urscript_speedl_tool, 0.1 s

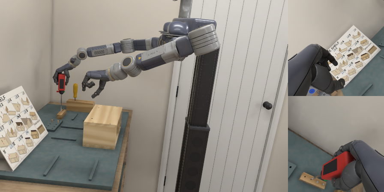R -493 424 1752, -4 100 -2, -100 -4 4, 36, tips 3 20 123, 22 68 125, 6 74 126, -12 65 122, -28 66 110. L -206 306 1162, -40 91 13, 85 42 -32, 22, tips 15 -21 124, 15 -73 125, 7 -43 74, -10 -40 66, -21 -39 59. Base. Camera 678, 3 25 97, 99 -10 0

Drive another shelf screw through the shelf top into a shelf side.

speedl(in_tool([0.000, -0.002, -0.022, 0.00, 0.00, 0.00]), a=5) # right
rq_move(201) # right
set_thumb([0.000, 0.000, 0.000]) # right
set_index([0.000, 0.000, 0.000]) # right
set_middle([0.000, 0.000, 0.000]) # right
set_ring([0.000, 0.000, 0.000]) # right
set_little([0.000, 0.000, 0.000]) # right
speedl(in_tool([0.000, 0.000, 0.000, 0.00, 0.00, 0.00]), a=5) # left
rq_move(196) # left
set_thumb([0.000, 0.000, 0.000]) # left
set_index([0.000, 0.000, 0.000]) # left
set_middle([0.000, 0.000, 0.000]) # left
set_ring([0.000, 0.000, 0.000]) # left
set_little([0.000, 0.000, 0.000]) # left
set_base([0.000, 0.000, 0.00])
